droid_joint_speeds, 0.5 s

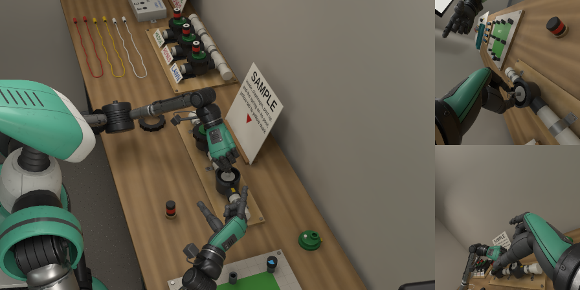R joints 26 35 14 118 -72 45 -150, 533 -197 264, 9 99 7, 94 -10 33, 71, tips 15 -12 123, 15 105 124, 6 43 75, -10 40 66, -21 39 60. L joints 79 24 -39 86 78 -84 -65, 625 40 111, 42 -9 -90, 21 98 0, 7, tips 15 -29 124, 16 -56 125, 7 -45 63, -10 -42 56, -22 -42 51. Torso joints 131. Base. Camera 230 -1069 1317, 22 69 -69, 96 -28 3

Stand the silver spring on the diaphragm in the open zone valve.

[0.00, 0.00, 0.00, 0.00, 0.00, 0.00, 0.00, 0.26, 0.000, 0.000, 0.000, 0.000, 0.000, 0.000, 0.000, 0.000, 0.000, 0.000, 0.000, 0.000, 0.000, 0.000, 0.000, -0.02, 0.01, -0.01, 0.04, -0.03, 0.04, 0.00, 1.00, 0.000, 0.000, 0.000, 0.000, 0.000, 0.000, 0.000, 0.000, 0.000, 0.000, 0.000, 0.000, 0.000, 0.000, 0.000, 0.000, 0.000, 0.000, 0.000]
